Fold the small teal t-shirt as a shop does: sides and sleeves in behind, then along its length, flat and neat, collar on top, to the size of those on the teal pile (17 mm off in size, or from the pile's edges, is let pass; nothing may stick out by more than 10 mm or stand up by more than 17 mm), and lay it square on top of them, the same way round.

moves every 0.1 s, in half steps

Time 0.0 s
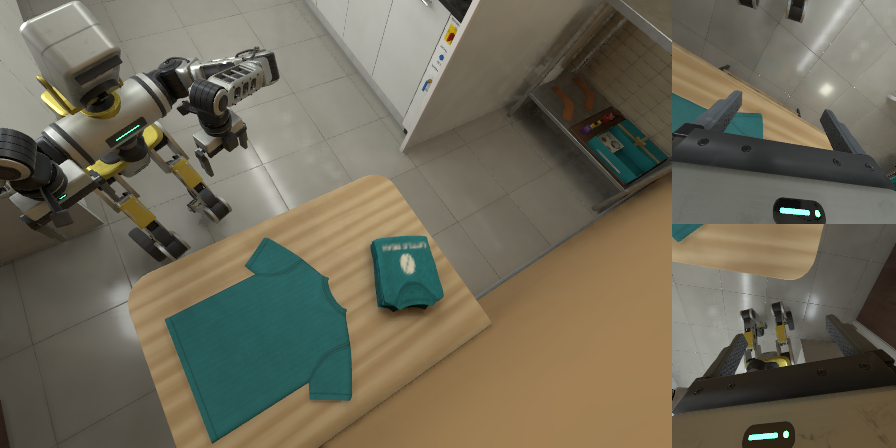C564 R398664321500600500439500421110e336643308 L456685377500600500562500579110e474662439

hold
B504500500
B513500500
B526500500
B539500500
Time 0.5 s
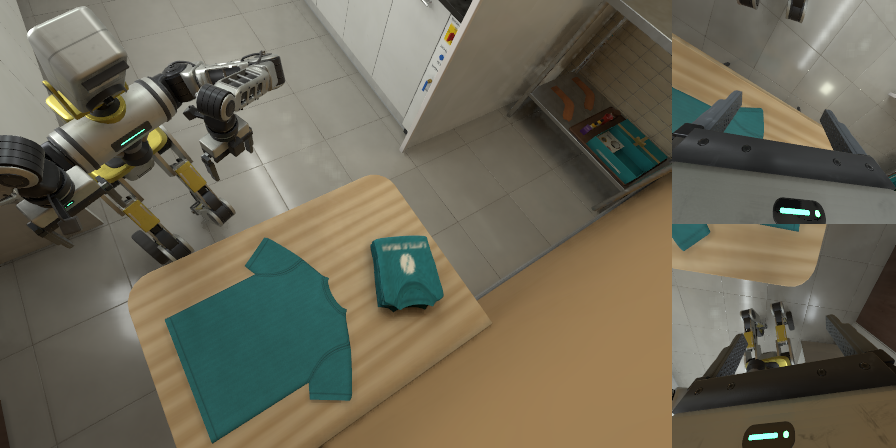C564 R404664316500600500439500421110e340643304 L462685372500600499562500579110e479662435

B549500500
B556500500
B560500500
B561500500
B560500500
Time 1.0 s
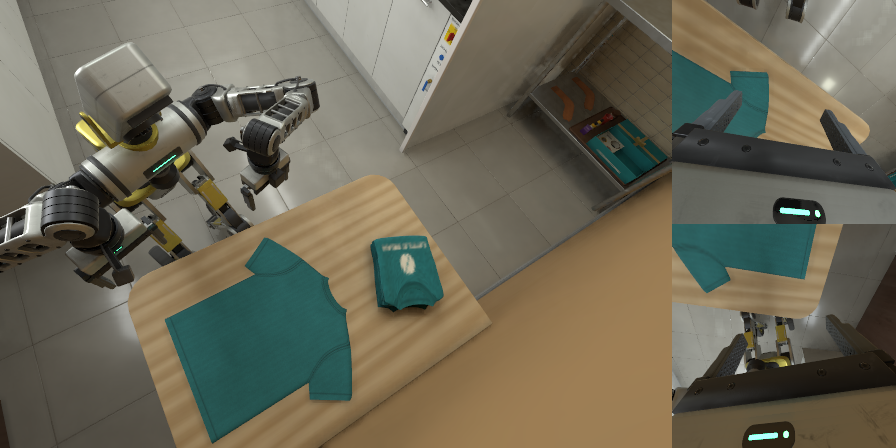C564 R430664296500600500439500421110e365643285 L488685352500600500562500579110e503662416

B556500500
B549500500
B539500500
B527500500
B515500500
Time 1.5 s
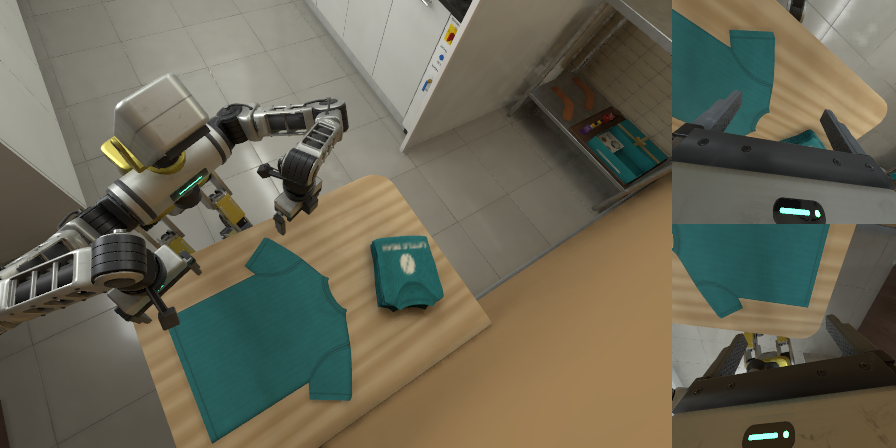C564 R448664283500600500439500421110e384643270 L506685339500600500562500579110e523662401

B504500496
B499500485
B499500470
R498500498 L500500498 B500500455
B501500443
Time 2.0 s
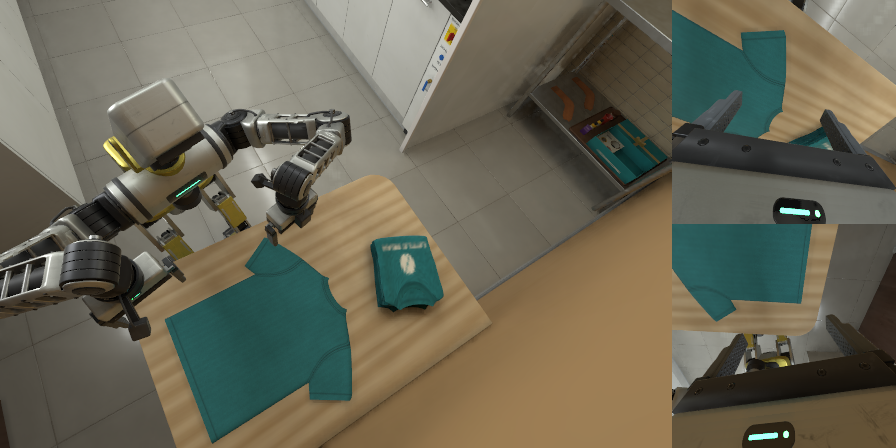C564 R437664279500600500430500428110e376643272 L501685329500600500570500572110e525662391

L498500498 B501500436
B501500434
B500500437
B500500445
B500500456
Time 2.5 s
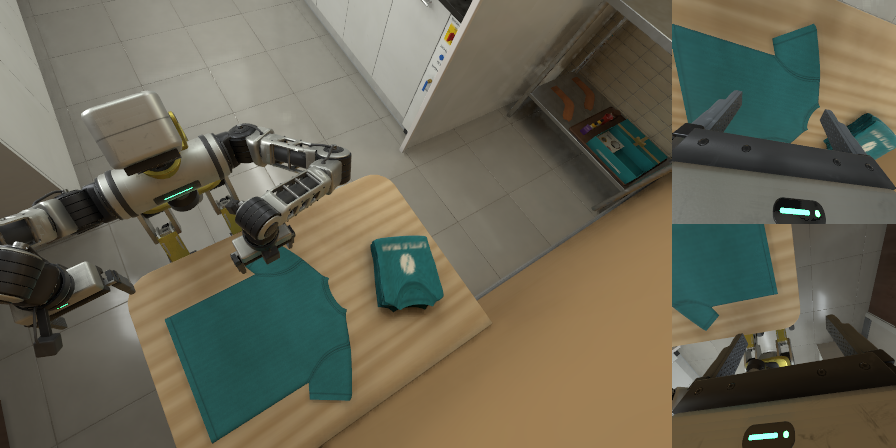C564 R413664276500600500416500446110e352643284 L487685309500600500584500554110e525662363

B500500471
L502500502 B500500487
R502500500
hold
hold
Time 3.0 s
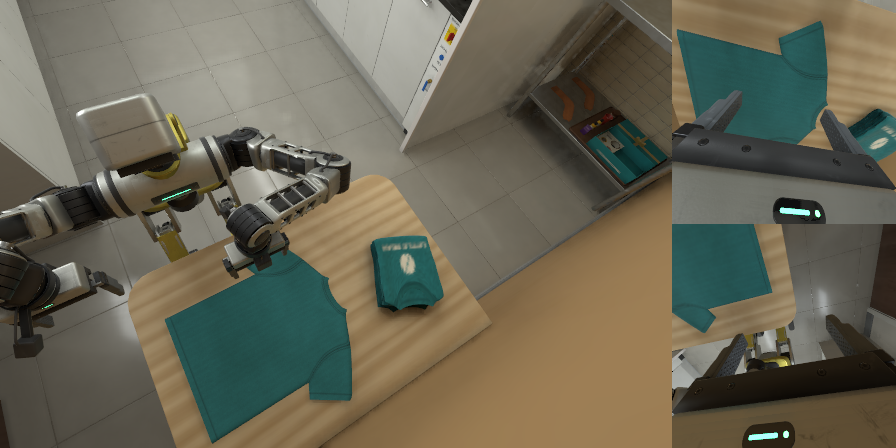C564 R410664276500600500414500449110e347643287 L485685307500600500586500551110e524662358

hold
L520500503500494500500e506494516
L540502505500488500500e513486534
L552500507500486500500e513482544
L558500508498484498500e511478548
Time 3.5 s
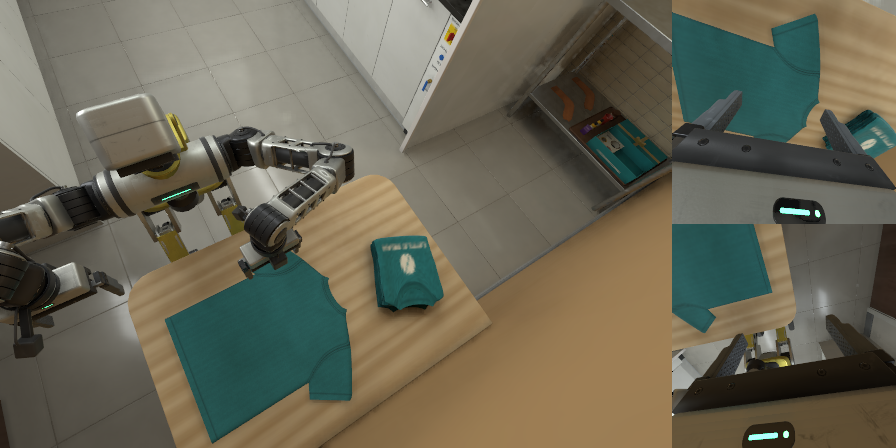C564 R410664276500600500414500449110e347643287 L494685308501600500582500558110e526660364

L566502508498480498500e511480550
L572502510500478500500e509482548
L578502510500478500500e507484546
L582500512498478498500e503482544
L584500512498476498500e503488536
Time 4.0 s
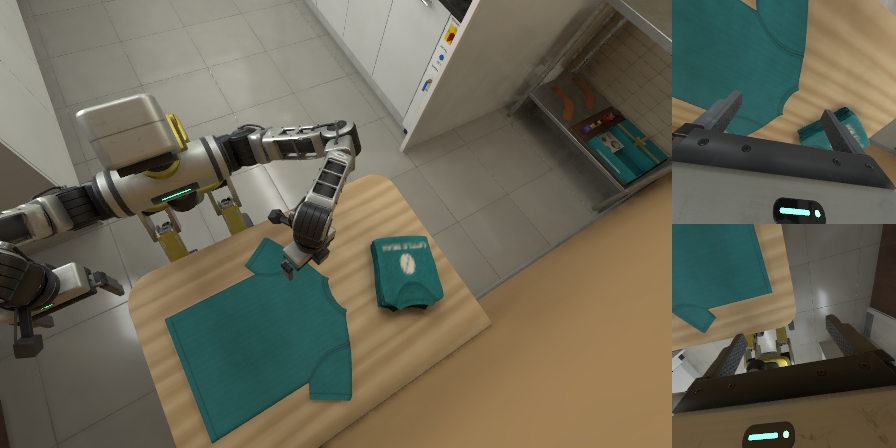C564 R410664276500600500414500449110e347643287 L515686311501600499568500574110e529655377

L586502512500474498500e507502526
L588504511500474498500e511510518
L590502511500476498500e508512514
L588502511500476496500e506510508
L588502511498474496500e506508504
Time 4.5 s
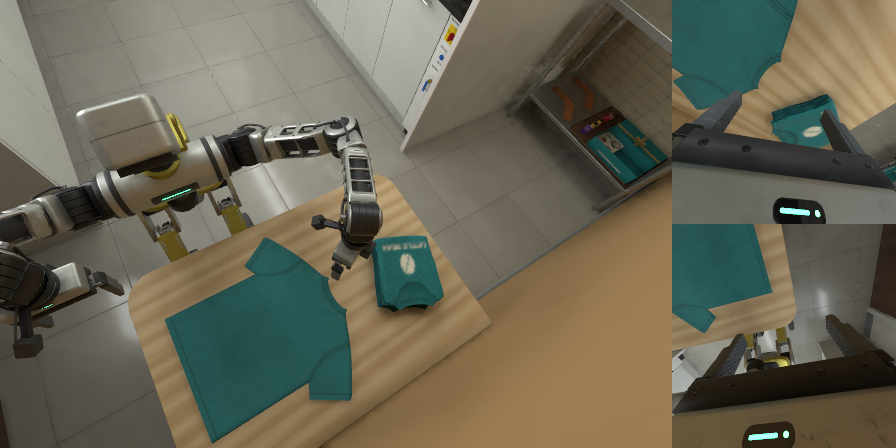C564 R410664276500600500414500449110e347643287 L537686313503600499550499587110e531657381

L586502512498474498500
L582502512500476498500
L576504510500478498500
L572502510500480498500
L568502508500482498500
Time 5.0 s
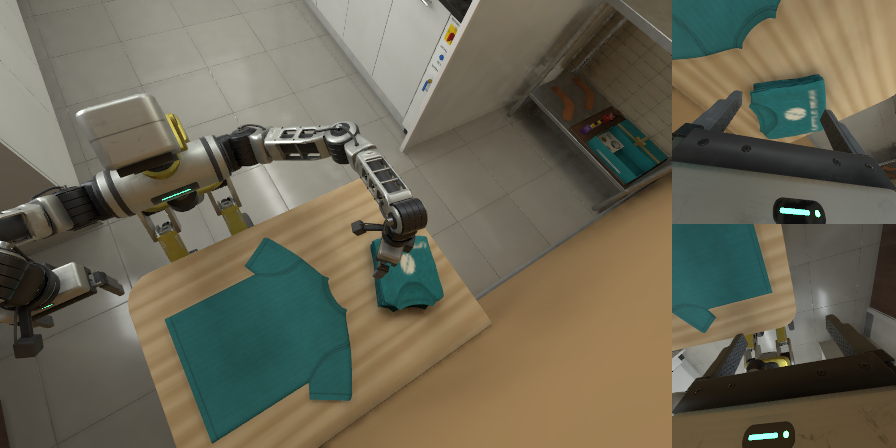C564 R410664276500600500414500449110e347643287 L562687317504600499528500596110e531659379

L562502508498482498500
L554502506498484498500
L544500507500488498500
L524500503500492498500
L508500500
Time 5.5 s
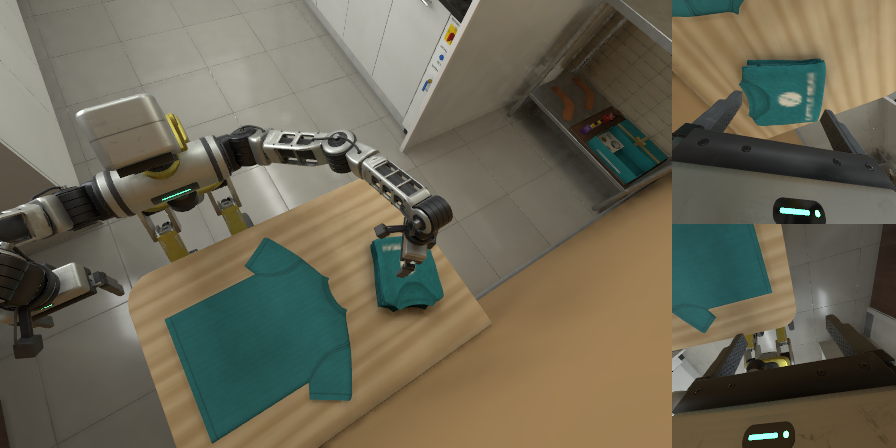C564 R410664276500600500414500449110e347643287 L573687318505600499516500599110e530659372

hold
hold
R502510500500506500495 L486506500500496500495
R504522500500514500490 L470514503500490500490
R506528500500518500500 L462518505500486500500
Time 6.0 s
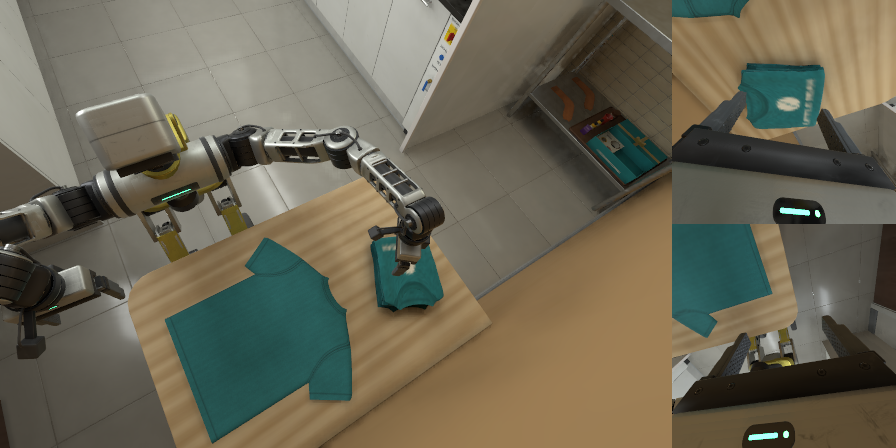C564 R411667276500600500410500455100e347643287 L569689318505600499511500599100e531660376

R508530500500520500495 L458520505500484502495
R508532502500522500500 L454520507500482502500
R508536502500524500495 L450522507500480502495e507502536
R508538502500526500500 L446526508500480502500
R510540500500528500495 L444526506500478502495
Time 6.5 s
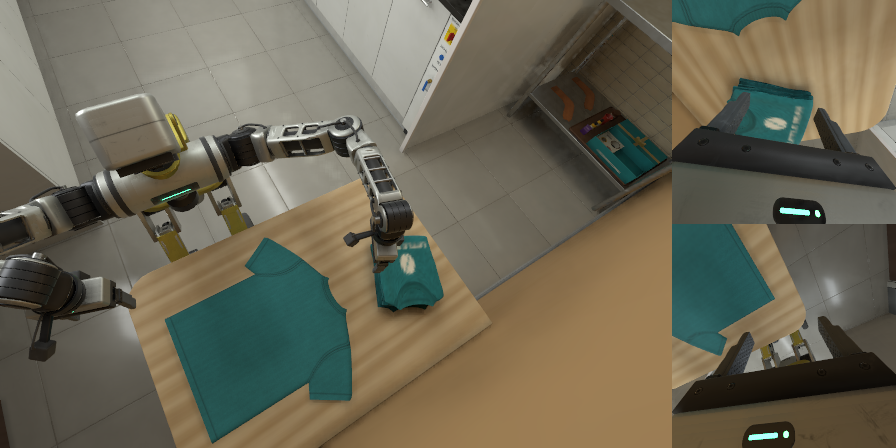C564 R413677276500600500403500477085e345645286 L555696320505600500493500600085e534661386

R510544500500530500500e496502500 L440528508500476502500
R510546500500530498495 L438528508500476502495
R510544502500530498500 L436530508500476502500
R510546502500532500495 L434530508500474502495
R512548502500534500500 L432532508500474502500
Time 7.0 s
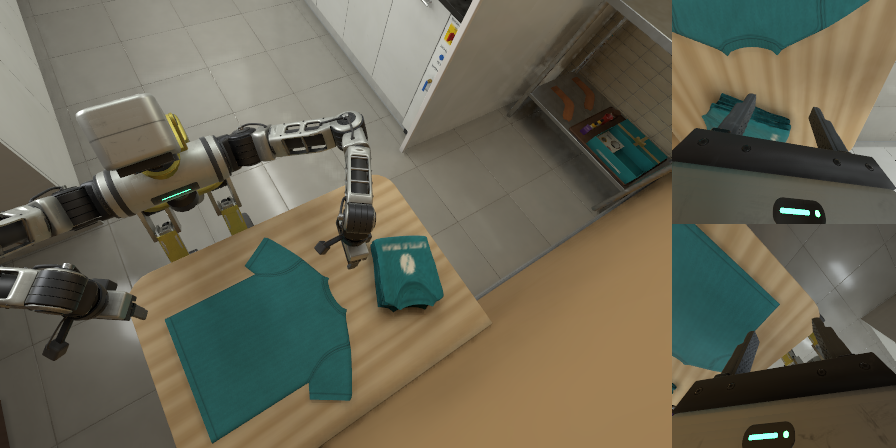C564 R416690277500600500400500507075e345647285 L537704323504600501470500595075e536664392

R512550502500532500495 L432532508498474502495
R510550500500532500500e506500498 L432532508498472502500e500498510
R512550500500534500495 L432532508500472502495
R512548502500534498500 L430532508500474502500
R512550502500532498495 L430534508500474502495
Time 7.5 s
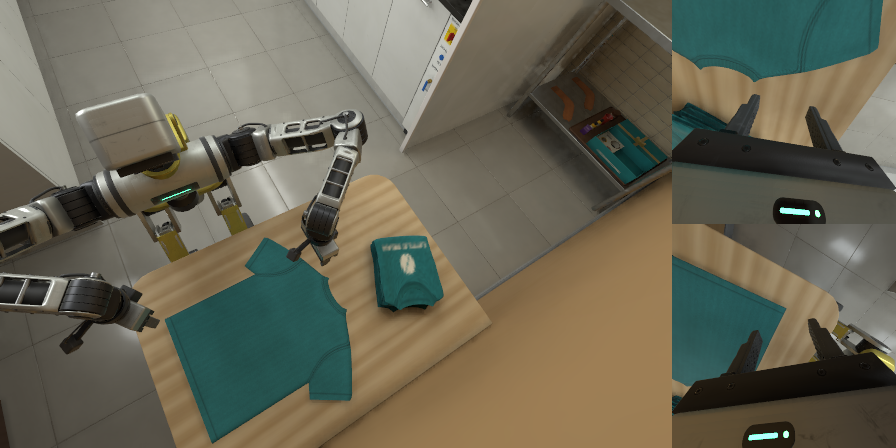C564 R419704277500600500408500539060e347647283 L518713325502600501446501584060e536664394

R510548502500532500500 L432532510500474502500
R510546500500532500495 L434530508500474502495
R510546500500532500500e516498498 L436530508500474502500
R510544500500530500495 L436530508500476502495
R510542502500528500500 L440528508498476502500e491484480
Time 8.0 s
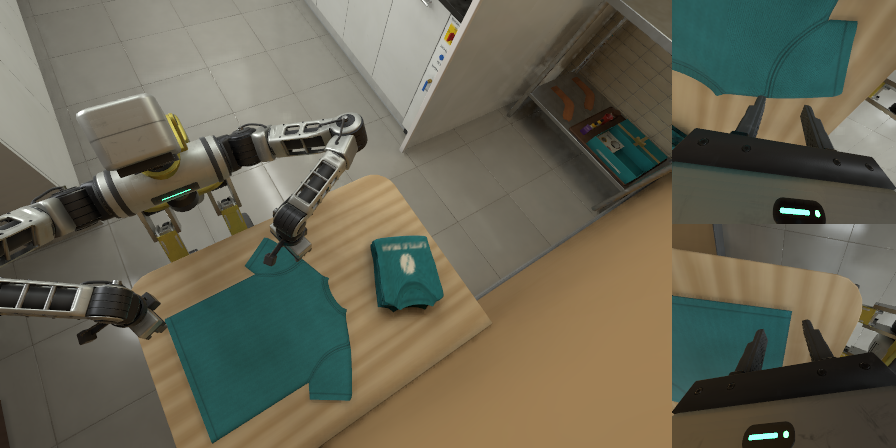C564 R422716277500600500424500564050e351648281 L500722328501600501428500569050e535663390

R510542502500528500495e514510488 L442526506498478502495
R508540500500528500500e514514486 L444526506500480502500
R508538500500524500495e512516486 L448526505500480502495
R508534500500522498500e512512488 L452522505500480500500
R508530502500520498495e512508492 L456520505500482500495
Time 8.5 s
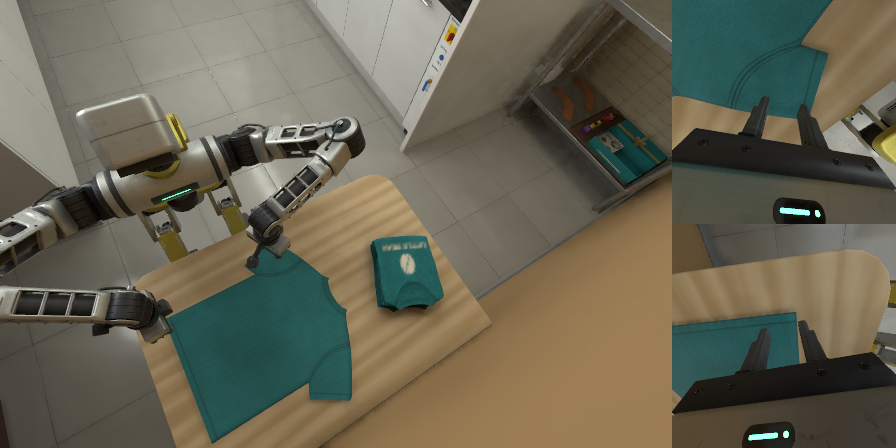C564 R424727277500600500441500581035e355651278 L485728329501600501416500554035e532659382

R506526502500518500500e512510492 L462518505500486502500
R506524500500516500500e510514490 L468514503500488502500
R504514500e504508494 L482508501
Re502502498 L494502500
hold
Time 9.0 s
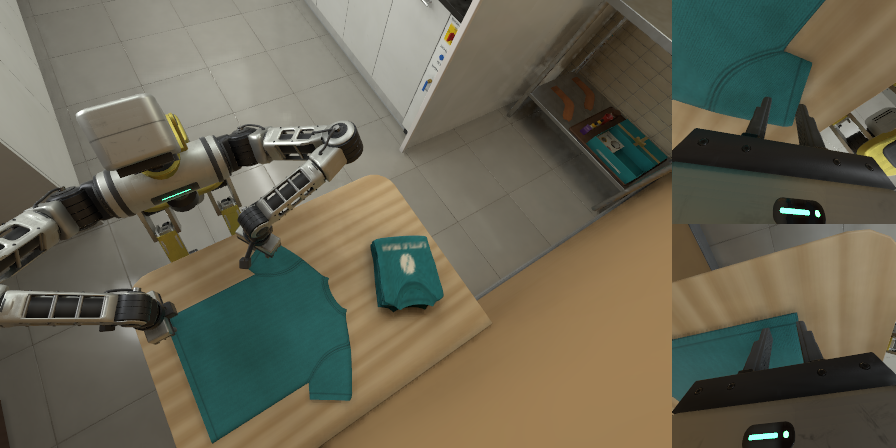C564 R425731277500600500449500586035e357653276 L480731330500600501412499548035e530657377

R500498500500502500500
L500500500
hold
R500500498
R500506498 L500506500
R502512498 L500510500498498500500
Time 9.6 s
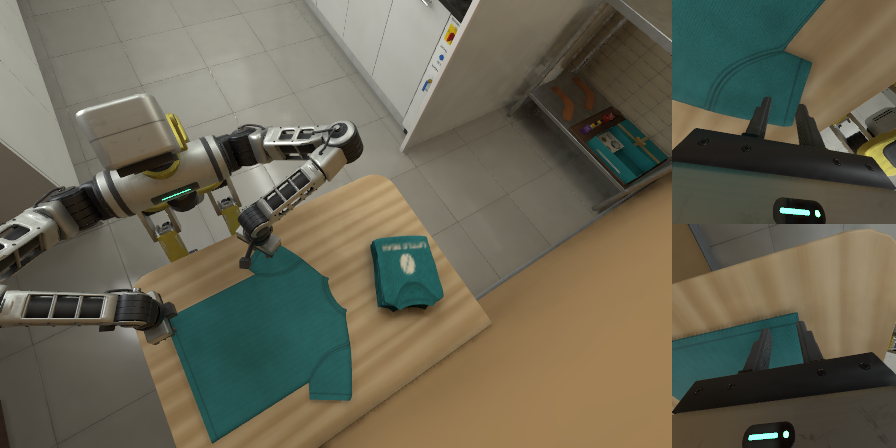C564 R425731277500600500450500586035e357653276 L480731330500600501412499548035e530657377

R502514498 L502514500
R502514498498498500500e502516490 L502516500
R502514500e500522488 L500514500
R502512500e500518490 L500512500
R500506498
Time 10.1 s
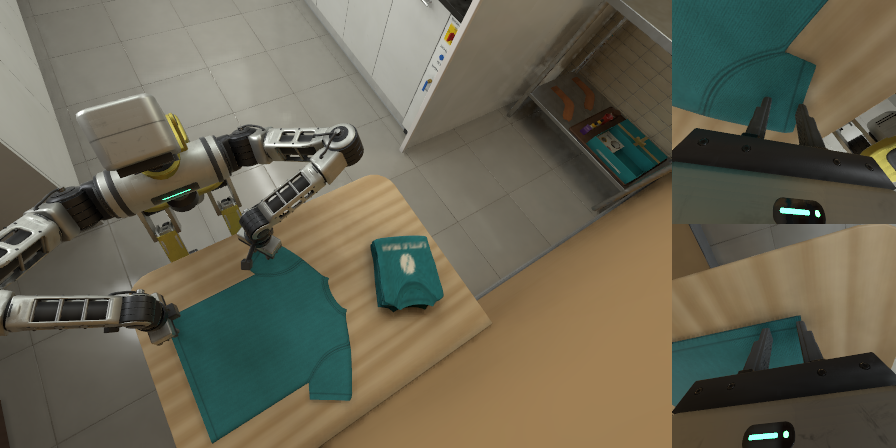C564 R426735277500600499449501586035e358657273 L480735330500600500412500547035e531659377

L500502502
R500502500
L500500500
hold
hold
L500502500
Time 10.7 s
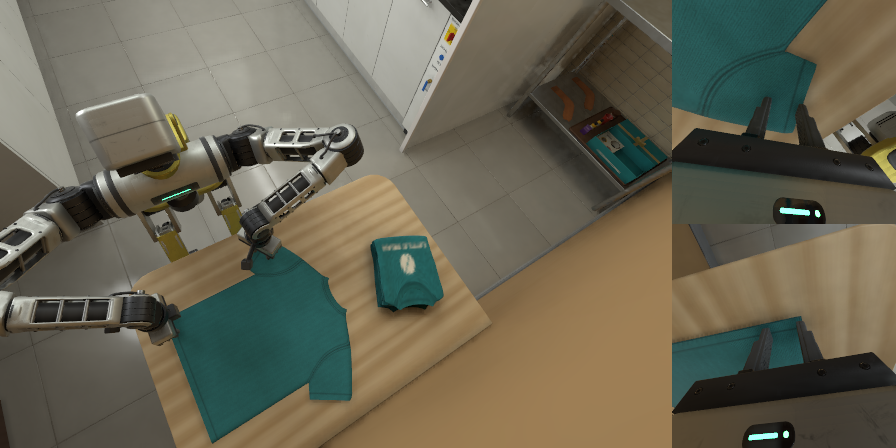C564 R426736277500600499449501586035e358657273 L480735330500600500412500547035e531659377

R500502500 L500504500
R500504500 L500506500
L500506500
R500502500 L500506500
R500502500 L500506500
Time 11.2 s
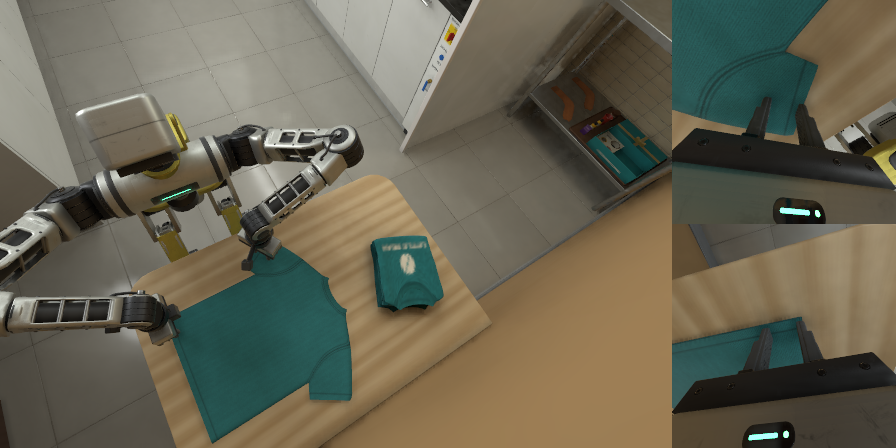C564 R426736277500600499449501586035e358658273 L480737330500600500412500547035e531659376

R500504500 L500508500
R500504500
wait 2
R500504500
hold
L500506500
hold
R500506500
hold
R500504500502500500495 L500504500500500500495
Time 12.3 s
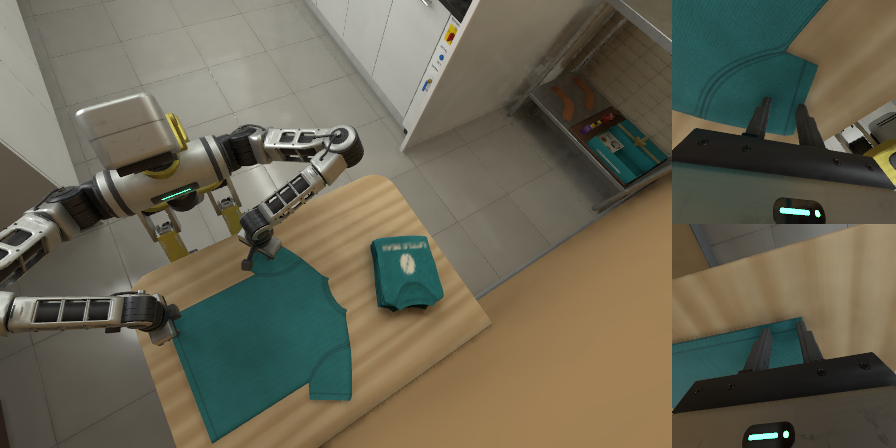C564 R426736276500600499449501586033e358658273 L480737330500600500412500547035e531660376

R502504498 L502504498
R502506496500500500496 L504506498500500500490
R502506496 L506506498500500500490
R502504496502500500496 L506506496500500498490
R504506494 L506506496
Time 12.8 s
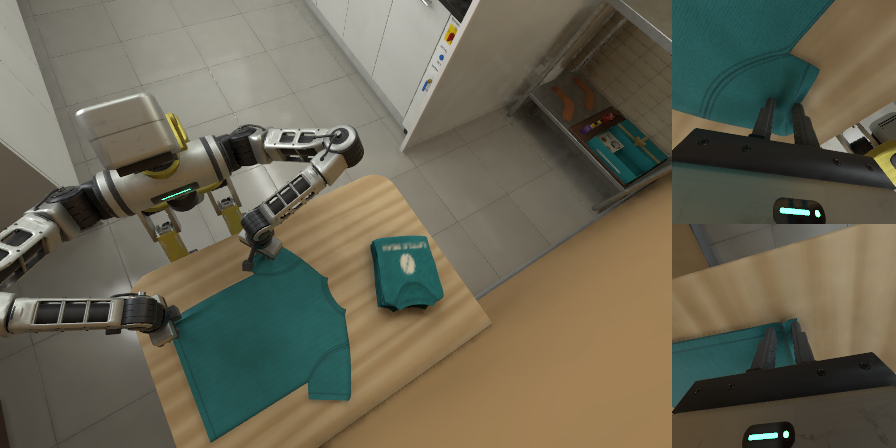C564 R426736276501600500449501586022e358658273 L481737330500600500412500547026e531660376

R504506494500500500496 L506506498500500500492
L508506498
R502506496500500502496 L506506498500498500497
R502506494 L506506496
R502504494502500500496 L506506496500500498496
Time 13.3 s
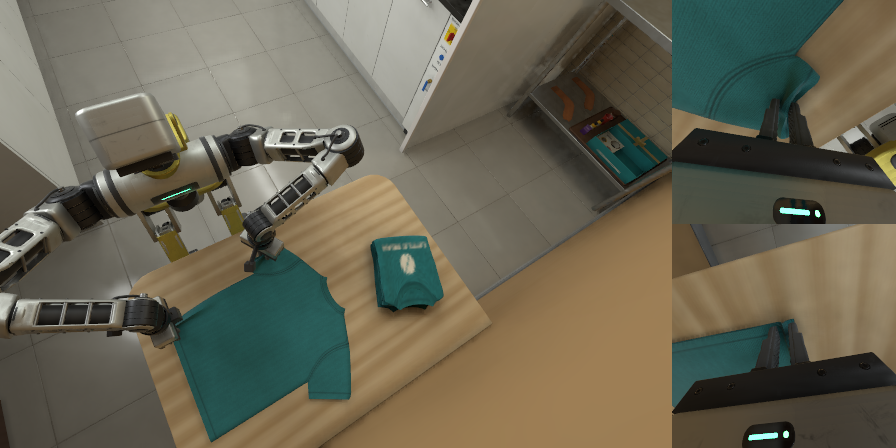C564 R427736275500600499449501586010e359658273 L482737329500600499411500547011e532660377

R502506494 L508506496
R504506494500502500497 L508506498500500500496
R504506494 L508506498
R502506496 L506506498
hold
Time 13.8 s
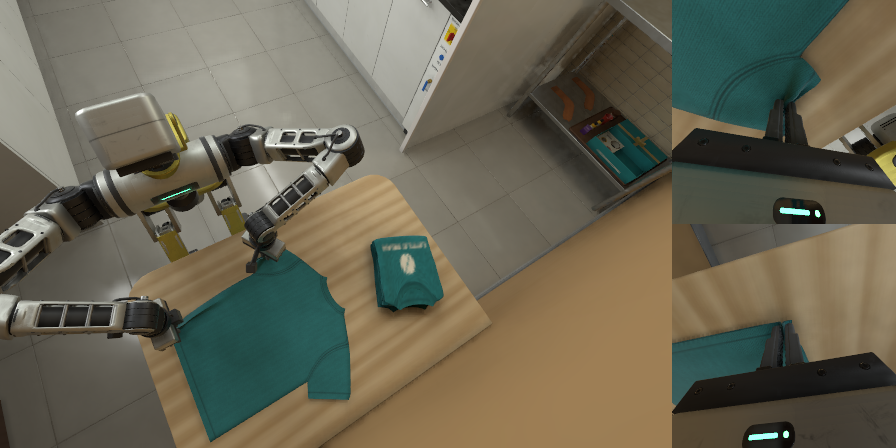C564 R428736274500600499449501586006e359658272 L483737328499600499412500547005e532661377

R500504498
hold
R500506498
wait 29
R500504498
hold
R500506498
hold
hold
hold
hold
hold
hold
hold
hold
hold
hold
hold
hold
hold
hold
hold
hold
hold
hold
hold
hold
R500500498504500502500 L504494498502506498500
R498496498506500504500 L504480498504512498500
R500492498508500504500 L504472496504514500495
